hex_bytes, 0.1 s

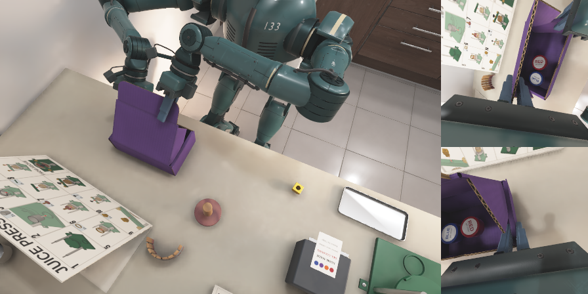R -275 687 444, -25 79 -55, -91 1 43, 9. L -137 563 363, -43 74 -51, 32 66 68, 11. Base. Camera 1604, 2 90 44, 100 -2 0

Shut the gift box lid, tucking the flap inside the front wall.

800800800800800800F2C8008238078CD7F9829EDC800800800
